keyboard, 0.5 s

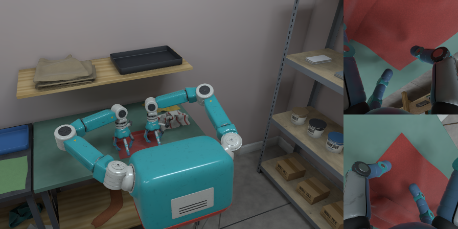R -95 1019 1285, 5 99 -15, -93 -1 -37, 43, tips 0 -28 123, 96 0 108, 0 28 123, -96 0 108. L -253 1018 1216, 6 99 -14, 93 -1 37, 43, tips 0 28 124, 95 0 110, 0 -28 123, -96 0 109. Base. Camera 1858, 0 55 83, 100 0 0

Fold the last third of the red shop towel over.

R> d13 f13 s27 i8 j3 L> d11 f12 s24 i7 j3
